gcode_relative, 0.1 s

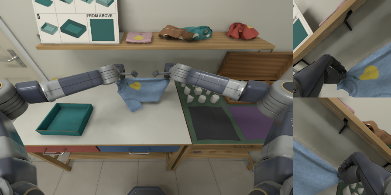R 688 -120 1034, 38 1 -92, 92 3 38, 0, tips 14 37 125, 21 51 126, 4 50 125, -13 47 122, -28 49 110. L 678 142 1033, 38 1 -93, -93 -3 -38, 0, tips 15 -42 125, 22 -53 126, 5 -51 126, -12 -47 122, -28 -49 109. Base. Head 0 46. Camera 115 0 1447, 69 0 -72, 0 -100 0

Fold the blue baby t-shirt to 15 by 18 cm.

T1 G91 G1 X-0.9 Y0.6 Z8.6 A0.0 B-1.1 C-0.2 S0.4
T2 G91 G1 X0.4 Y0.9 Z9.0 A0.0 B-1.1 C-0.2 S0.0
